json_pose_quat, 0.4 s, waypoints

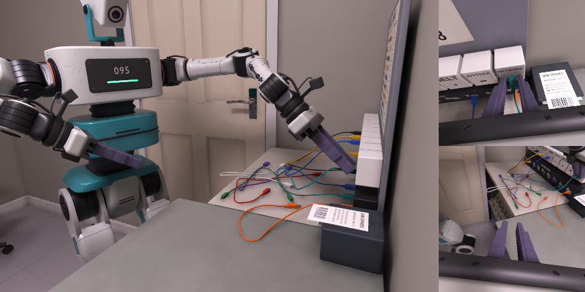R 362 -94 967, 13 83 -54, 99 -15 0, 19. L 746 264 951, 67 25 -70, 34 -94 0, 25. Base. Camera 1013 -391 1193, -71 64 -27, 68 73 -4
{"right": {"position": [0.362, -0.094, 0.967], "rotation": [0.310, -0.666, -0.572, -0.365], "gripper": 0.019}, "left": {"position": [0.746, 0.264, 0.951], "rotation": [0.068, -0.908, -0.160, -0.381], "gripper": 0.025}, "base": [0.000, 0.000, 0.000]}

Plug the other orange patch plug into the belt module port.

{"left": {"position": [0.700, 0.243, 0.979], "rotation": [0.075, -0.905, -0.180, -0.377]}}
